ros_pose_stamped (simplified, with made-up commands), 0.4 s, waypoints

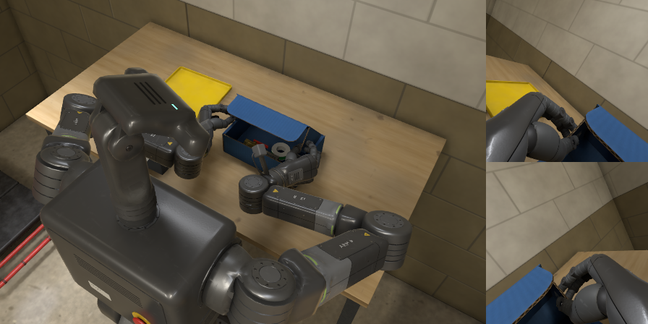R 505 -63 984, 88 36 -32, 42 -89 16, 1, tips 17 39 124, 24 58 126, 6 53 125, -11 43 56, -22 41 51. L 506 163 983, 88 -36 -31, -43 -89 -17, 0, tips 18 -38 124, 25 -54 126, 8 -51 126, -10 -43 56, -22 -42 51. Base. Camera -247 -356 1870, 54 35 -77, 54 -84 0
right_pose: {position: {x: 0.5048, y: -0.0630, z: 0.9841}, orientation: {x: -0.781, y: -0.225, z: -0.579, w: 0.061}}
right_gripper: {position: 0.0014}
right_thumb: {thumb_x: 0.0169, thumb_y: 0.0391, thumb_z: 0.1240}
right_index: {index_x: 0.0237, index_y: 0.0576, index_z: 0.1259}
right_middle: {middle_x: 0.0061, middle_y: 0.0534, middle_z: 0.1249}
right_ring: {ring_x: -0.0106, ring_y: 0.0425, ring_z: 0.0560}
right_little: {little_x: -0.0219, little_y: 0.0414, little_z: 0.0509}
left_pose: {position: {x: 0.5065, y: 0.1628, z: 0.9833}, orientation: {x: 0.777, y: -0.229, z: 0.583, w: 0.063}}
left_gripper: {position: 0.0000}
left_thumb: {thumb_x: 0.0179, thumb_y: -0.0376, thumb_z: 0.1242}
left_index: {index_x: 0.0248, index_y: -0.0539, index_z: 0.1263}
left_middle: {middle_x: 0.0080, middle_y: -0.0512, middle_z: 0.1258}
left_ring: {ring_x: -0.0100, ring_y: -0.0430, ring_z: 0.0559}
left_little: {little_x: -0.0220, little_y: -0.0422, little_z: 0.0507}
base: {forward: 0.0000, left: 0.0000, turn_left: 0.000}

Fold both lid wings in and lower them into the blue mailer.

right_pose: {position: {x: 0.5011, y: -0.0596, z: 0.9801}, orientation: {x: -0.781, y: -0.233, z: -0.575, w: 0.066}}
right_gripper: {position: 0.0081}
right_thumb: {thumb_x: 0.0165, thumb_y: 0.0350, thumb_z: 0.1241}
right_index: {index_x: 0.0239, index_y: 0.0618, index_z: 0.1256}
right_middle: {middle_x: 0.0061, middle_y: 0.0578, middle_z: 0.1249}
right_ring: {ring_x: -0.0108, ring_y: 0.0428, ring_z: 0.0557}
right_little: {little_x: -0.0214, little_y: 0.0414, little_z: 0.0509}
left_pose: {position: {x: 0.5079, y: 0.1613, z: 0.9795}, orientation: {x: 0.781, y: -0.235, z: 0.576, w: 0.066}}
left_gripper: {position: 0.0001}
left_thumb: {thumb_x: 0.0184, thumb_y: -0.0591, thumb_z: 0.1162}
left_index: {index_x: 0.0211, index_y: -0.0419, index_z: 0.1217}
left_middle: {middle_x: 0.0055, middle_y: -0.0405, middle_z: 0.1200}
left_ring: {ring_x: -0.0102, ring_y: -0.0433, ring_z: 0.0558}
left_little: {little_x: -0.0217, little_y: -0.0422, little_z: 0.0506}
